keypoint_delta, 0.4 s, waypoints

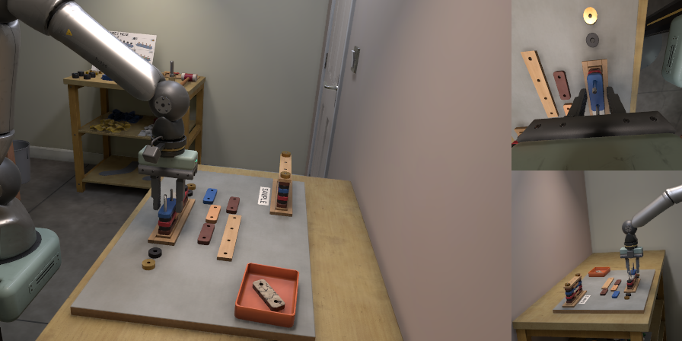R -151 418 794, 0 100 0, -100 0 8, 37. Base. Camera 501, 3 38 93, 100 -8 0

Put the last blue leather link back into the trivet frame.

R505465511 B500500500
